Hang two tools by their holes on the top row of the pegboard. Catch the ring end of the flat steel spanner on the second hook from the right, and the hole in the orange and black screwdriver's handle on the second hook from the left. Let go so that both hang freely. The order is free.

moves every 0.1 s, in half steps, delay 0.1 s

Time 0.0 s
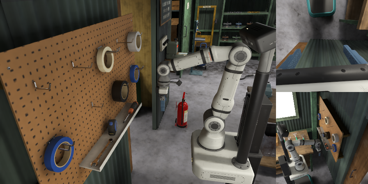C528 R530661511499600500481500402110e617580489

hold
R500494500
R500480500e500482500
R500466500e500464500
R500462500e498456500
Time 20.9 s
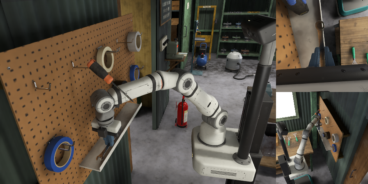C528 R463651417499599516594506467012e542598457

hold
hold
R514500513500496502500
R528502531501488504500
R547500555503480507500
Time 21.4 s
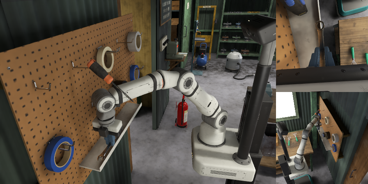C528 R464651418499599516594506468012e544596458

R562498573507472508500
R568492580508466510500
R568482580508464510500
R565468578510464510500
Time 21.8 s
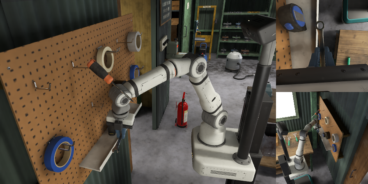C528 R475651431490598518598513486012e560583468

R560460570512464511500
R554448563512464511500
R549440558512464511500
R542430552514466511500
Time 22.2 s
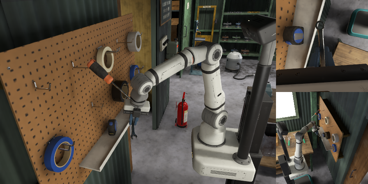C528 R488643446477595521597521513012e580573481

R538424549516466512500
R533416544516466510500
R529412543516466510500
R524406540516466510500
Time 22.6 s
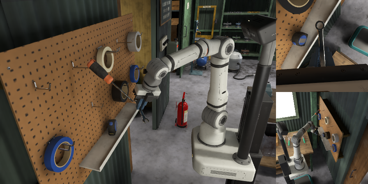C528 R496628456464590523589526539012e596571490

R522404540516466510500
R518400539518466510500
R516400540518466510500
R514398540518466510500
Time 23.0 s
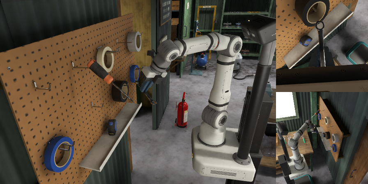C528 R501609464452585523574525562012e608571497

R509398541518468510500
R509400545521468509500
R506404548521468507500
R505406554523468507500
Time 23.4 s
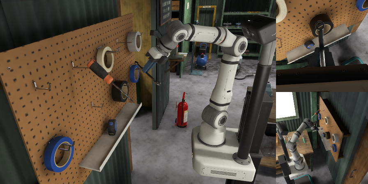C528 R503588473441578521556520580012e616572501

R504408556523468507500
R503416560521468507500
R501430562519472506500
R495460552514482503500
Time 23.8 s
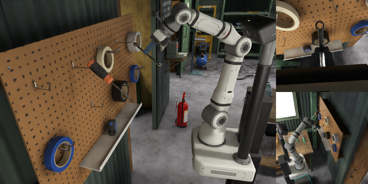C528 R504570484433572518535509593012e620573500

R488490538508492502500
R487504520
hold
hold
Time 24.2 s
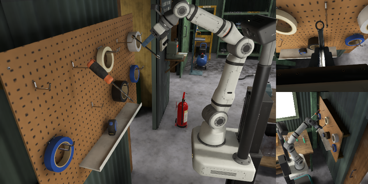C528 R503565493430570517527503596012e621573497

hold
hold
hold
hold
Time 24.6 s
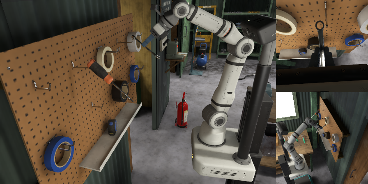C528 R503565493430570517527503596012e621573497

R500500500
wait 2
R500502508
R500504518
R499506522
R498508520
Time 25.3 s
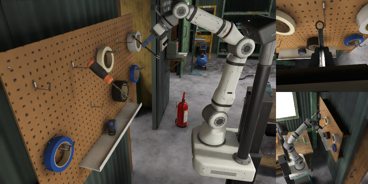C528 R503566495430570517527503596012e622573496

R495514513
R494516507
R491516504503500507500
R491518504504500511500
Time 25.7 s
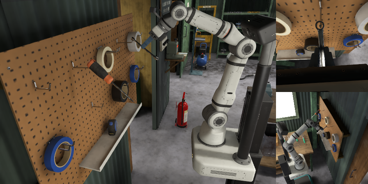C528 R501569497430569517527503596012e623573495

R489520504505500515500
R487522503506500520500
R485520505507502526500
R484520507508502530500
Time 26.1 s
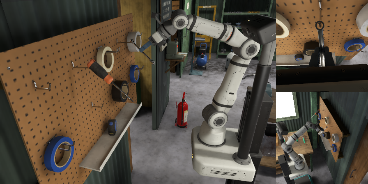C528 R499573498422560520527502596012e628574496

R482518506509502533500
R478516506511502535500
R474514507510502537500
R472512506509500535500
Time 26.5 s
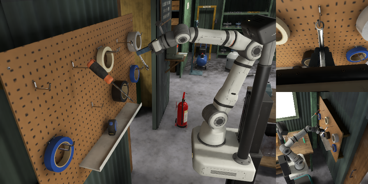C528 R494576500411538525528503596012e635577498

R472510506507500532500
R472508508506500528500
R474508509507500526500
R476508507506500522500
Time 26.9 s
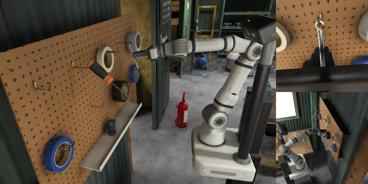C528 R489578501405516526527504596012e636577498

R478508507504502519500
R478508507504502517500
R478508507505502515500
R480508506503500513500
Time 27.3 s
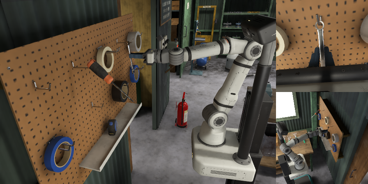C528 R484579502404499527527504596012e633576497

hold
hold
hold
R496506501498500498522
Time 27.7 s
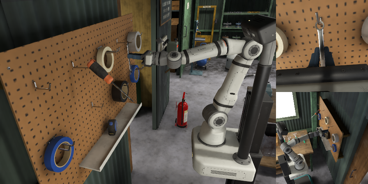C528 R483579503404494527527504596012e631575496

hold
hold
R500500502500500498500
hold
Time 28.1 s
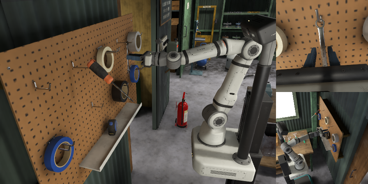C528 R482580503404495527527505596033e631575496

hold
R502500500
R513500497
R530500492
